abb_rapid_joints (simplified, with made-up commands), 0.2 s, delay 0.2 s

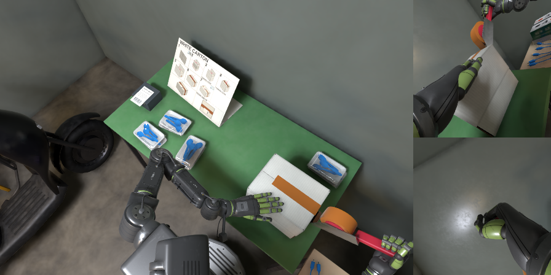R joints 8 49 -2 99 47 17 147, 548 -400 404, 41 42 81, 90 -33 -29, 0, tips 36 65 102, 21 42 65, 6 40 64, -10 36 61, -23 34 59. L joints 52 37 -84 136 1 -64 64, 374 -26 171, 35 -28 -90, -68 58 -45, 30, tips 56 -104 74, 27 -143 97, 4 -154 102, -17 -145 98, -40 -123 86. Torso joints 450. Base. Camera 110 -99 1311, 29 36 -89, 68 -73 -7
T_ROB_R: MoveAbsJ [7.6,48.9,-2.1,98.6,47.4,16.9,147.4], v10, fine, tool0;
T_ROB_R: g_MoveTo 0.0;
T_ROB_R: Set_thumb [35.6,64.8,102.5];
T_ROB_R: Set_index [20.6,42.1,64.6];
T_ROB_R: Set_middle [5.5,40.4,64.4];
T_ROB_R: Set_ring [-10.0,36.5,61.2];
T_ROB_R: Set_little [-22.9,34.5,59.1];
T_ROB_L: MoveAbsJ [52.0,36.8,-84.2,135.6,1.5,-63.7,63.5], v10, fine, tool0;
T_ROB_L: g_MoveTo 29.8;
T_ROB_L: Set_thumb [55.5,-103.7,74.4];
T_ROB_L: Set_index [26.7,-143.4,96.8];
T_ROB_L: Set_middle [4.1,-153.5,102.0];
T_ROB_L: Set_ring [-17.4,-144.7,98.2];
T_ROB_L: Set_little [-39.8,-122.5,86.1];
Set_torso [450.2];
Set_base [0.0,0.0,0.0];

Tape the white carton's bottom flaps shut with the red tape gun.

T_ROB_R: MoveAbsJ [10.2,45.0,0.4,104.2,47.0,7.4,141.9], v200, fine, tool0;
T_ROB_R: Set_thumb [34.6,70.8,98.5];
T_ROB_R: Set_index [21.6,47.1,56.6];
T_ROB_R: Set_middle [5.9,42.3,59.4];
T_ROB_R: Set_ring [-9.8,41.5,49.4];
T_ROB_R: Set_little [-23.3,39.9,44.6];
T_ROB_L: MoveAbsJ [53.4,36.0,-84.9,134.0,6.2,-64.3,62.2], v40, fine, tool0;
T_ROB_L: g_MoveTo 14.8;
T_ROB_L: Set_index [28.0,-135.5,105.1];
T_ROB_L: Set_middle [9.1,-146.5,109.0];
T_ROB_L: Set_ring [-16.3,-142.0,100.6];
T_ROB_L: Set_little [-40.3,-123.6,84.5];
Set_base [0.0,-0.1,0.0];
